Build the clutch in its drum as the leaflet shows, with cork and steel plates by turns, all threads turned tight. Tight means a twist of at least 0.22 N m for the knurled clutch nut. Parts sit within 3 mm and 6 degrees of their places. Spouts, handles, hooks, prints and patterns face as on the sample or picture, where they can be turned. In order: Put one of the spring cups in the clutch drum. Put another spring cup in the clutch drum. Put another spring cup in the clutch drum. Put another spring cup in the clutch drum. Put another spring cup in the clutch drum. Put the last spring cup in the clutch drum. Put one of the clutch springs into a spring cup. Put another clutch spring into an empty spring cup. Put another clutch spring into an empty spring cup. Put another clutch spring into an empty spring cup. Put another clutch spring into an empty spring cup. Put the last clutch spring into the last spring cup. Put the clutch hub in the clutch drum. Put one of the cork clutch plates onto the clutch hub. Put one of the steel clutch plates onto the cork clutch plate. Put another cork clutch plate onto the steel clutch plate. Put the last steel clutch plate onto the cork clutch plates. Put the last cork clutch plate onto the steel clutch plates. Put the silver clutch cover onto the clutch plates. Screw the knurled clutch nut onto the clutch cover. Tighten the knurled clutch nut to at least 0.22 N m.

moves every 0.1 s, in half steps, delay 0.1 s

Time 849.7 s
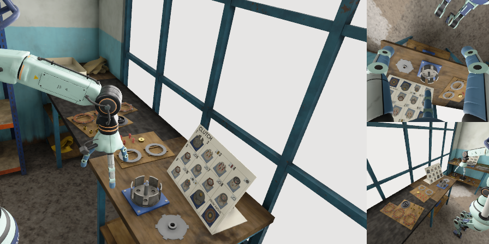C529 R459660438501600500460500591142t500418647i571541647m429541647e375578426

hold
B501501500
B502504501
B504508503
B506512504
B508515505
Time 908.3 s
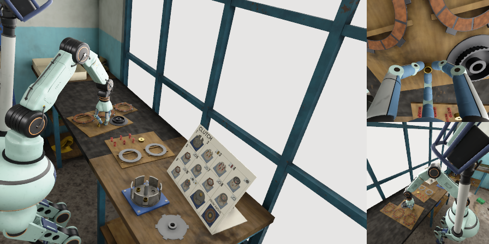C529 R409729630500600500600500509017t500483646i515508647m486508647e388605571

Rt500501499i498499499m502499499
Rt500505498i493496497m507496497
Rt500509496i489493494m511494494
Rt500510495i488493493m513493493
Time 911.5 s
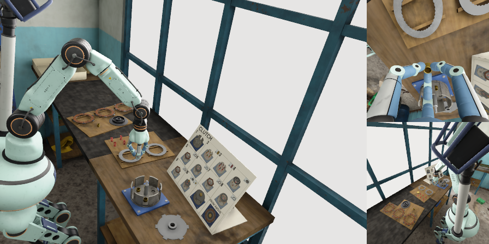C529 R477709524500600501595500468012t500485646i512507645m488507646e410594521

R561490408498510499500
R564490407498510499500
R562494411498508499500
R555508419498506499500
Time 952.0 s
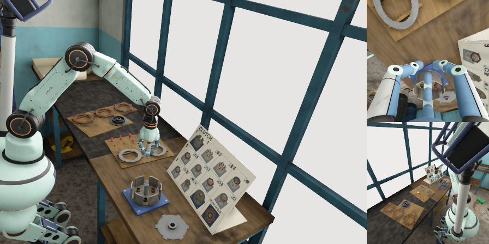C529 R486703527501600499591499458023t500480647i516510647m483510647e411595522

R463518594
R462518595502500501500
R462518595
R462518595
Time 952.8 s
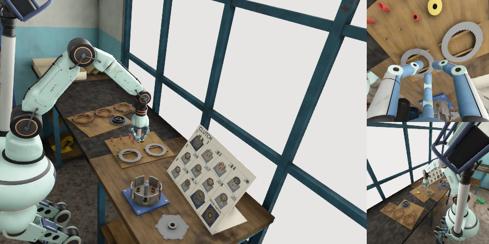C529 R469711569500600499591499458023t500480647i516510647m483510647e406595538

R466518588
R469520583
R476522562
R485526535
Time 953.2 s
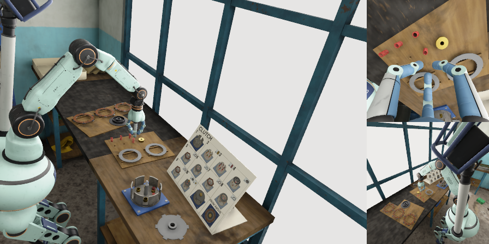C529 R462715588500600500591500458023t500480647i516510647m483510647e406599547

R495522513
R500510504
hold
hold
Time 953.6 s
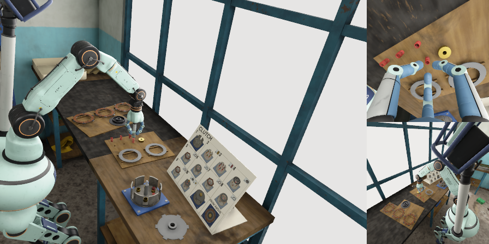C529 R461718591500600500591500458023t500480647i516510647m483510647e407601550

hold
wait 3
R498518499
R498536499
R500538500
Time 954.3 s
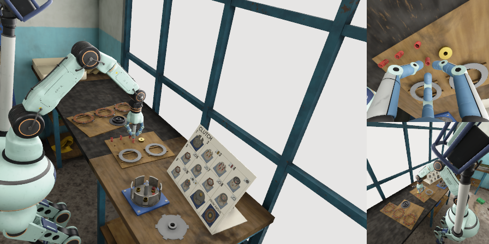C529 R461722591500600500591500458023t500480647i516510647m483510647e408603551

R500530500
R500518500
hold
hold
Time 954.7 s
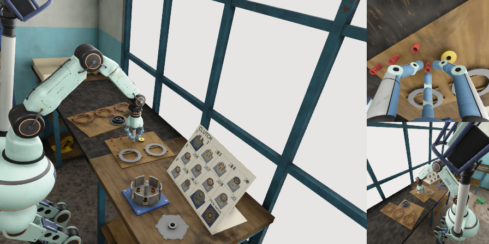C529 R461727591500600500591500458023t500480647i516510647m483510647e410605552

hold
Rt500506500i496497500m504498500
hold
Rt500506500i495497500m505497500
Rt500502499i497499499m503498499
Rt500506497i493496496m507496496
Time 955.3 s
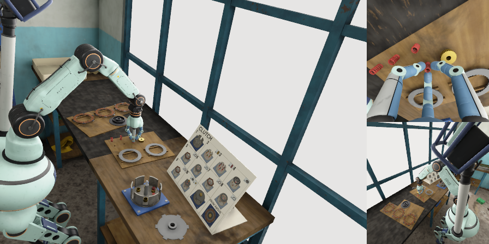C529 R461727591500600500591500458013t500486647i513507647m487508647e410605552

Rt500503499i497499499m503498499
Rt500505498i494497497m506497497
Rt500509496i490494494m511494494
Rt500510495i488493493m513492492
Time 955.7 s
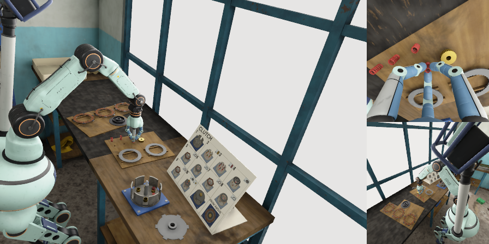C529 R461727591500600500591500458009t500488646i511506646m488507646e410605552

Rt500508496i490494495m511493494
Ri490495495
Rt500507497i491496496m510494495
Ri492496496
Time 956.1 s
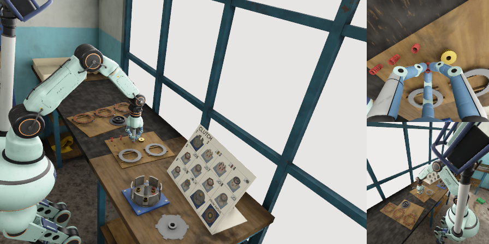C529 R461727591500600500591500458008t500489646i510505645m489507646e410605552

Rt500506497m509495495
R501490498i493497497m508495496
R501468494t500504498i494498498m507496497
R505458473i495498498m506496497
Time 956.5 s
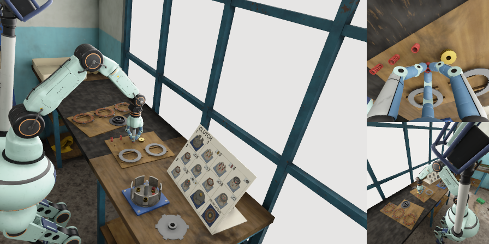C529 R461725591500600500591500458008t500489646i510506646m488507646e409603551

R513462439t500503498
R520472413t500503499i496498498m505497498
R523478399t500503499i497499498
R522484396
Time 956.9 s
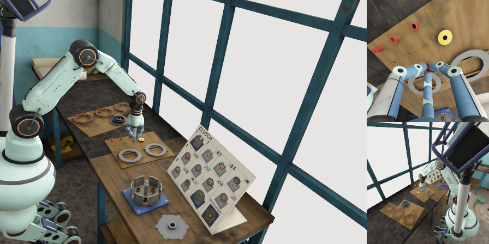C529 R463718579500600500591500458009t500488646i510506646m488507647e407598544

R522486396
R525486395t500502499i497499499m504498498
R523488394i498499499
R523486394
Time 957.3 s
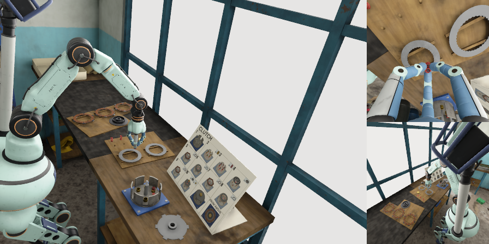C529 R469714553500600501591500458009t500488646i511506646m488507647e406593532

R522486396m503498498
R525488395t500502499
R525488395m504498498
R524486397t500503499i496499499m505497498
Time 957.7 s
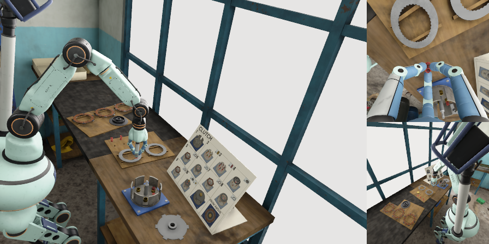C529 R474711530500600501591500458010t500488646i511506646m488507646e408592523

R523486394t500503498i495498498m506497497
R522488396
R523488394i496499498m505497497
R524494401i496498498m506497497
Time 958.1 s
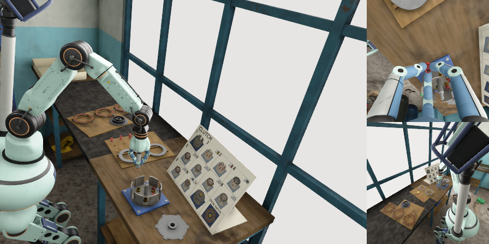C529 R479708507500600500591500458009t500488646i511506646m488507646e410593515

R521506411t500505498i493497497m508495496
R515520435t500506498i492496496m509495495
R507532470m510494495
R501528494m509495495
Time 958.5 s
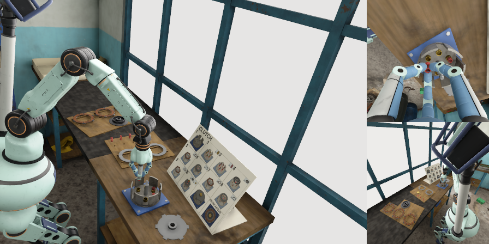C529 R482710491500600500591500458008t500489646i510506646m488507646e414596509

R500514500t500505498i494498497m508496496
Rt500504498i495499498m506497497
Rt500503498i496499498m505497497
Rt500502499i497499499m504498498
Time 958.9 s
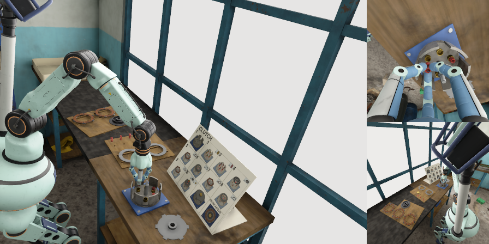C529 R483713489500600500591500458009t500489646i510506646m488507646e416598509

Rt500501499i498499499
Rt500503499i496498498m506496497
hold
Rt500504498i494498497m507496496
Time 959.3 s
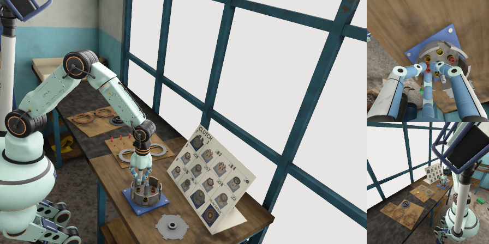C529 R483713490500600500591499458009t500488646i511506646m488507646e416598509

Ri495498497m506497497
Ri496499498
R500510500501500498500i495498498m507497497
R497526501502500496500t500505498i493497497m508495496
